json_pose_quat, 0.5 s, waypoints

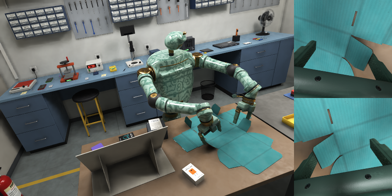R 623 -121 67, 0 31 -95, -1 95 31, 110. L 620 122 64, 0 -30 -95, -1 95 -30, 110. Base. Camera 1214 -733 785, -82 34 -47, 45 88 -14
{"right": {"position": [0.623, -0.121, 0.067], "rotation": [0.000, -0.007, 0.987, 0.158], "gripper": 0.110}, "left": {"position": [0.620, 0.122, 0.064], "rotation": [0.001, -0.005, 0.989, -0.151], "gripper": 0.110}, "base": [0.000, 0.000, 0.000]}

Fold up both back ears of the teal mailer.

{"right": {"position": [0.622, -0.091, 0.084], "rotation": [0.001, -0.007, 0.978, 0.209], "gripper": 0.053}, "left": {"position": [0.621, 0.092, 0.082], "rotation": [0.000, -0.005, 0.980, -0.199], "gripper": 0.055}}
